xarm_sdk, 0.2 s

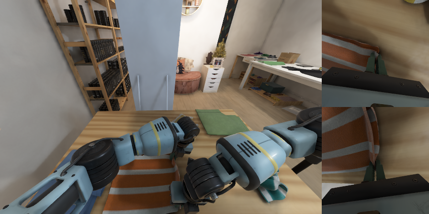R 329 -77 299, 0 21 -98, -1 -98 -21, 7. L 503 -79 299, 1 21 -98, -2 -98 -21, 6. Base. Head -3 34. Camera 210 -5 806, 82 -4 -57, -5 -100 0
right.set_servo_cartesian([328.9, -76.6, 299.0, -167.9, 0.1, -0.7])
right.set_gripper_position(52)
left.set_servo_cartesian([503.2, -79.1, 299.2, -167.9, -0.3, -1.4])
left.set_gripper_position(47)
base.move(0.0, 0.0, 0.0)
head.move(-2.9, 34.5)

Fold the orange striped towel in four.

right.set_servo_cartesian([330.2, -72.1, 317.1, -170.9, 0.2, -0.7])
right.set_gripper_position(48)
left.set_servo_cartesian([503.5, -73.5, 317.3, -170.9, -0.2, -1.4])
left.set_gripper_position(52)
base.move(0.0, 0.1, 0.0)
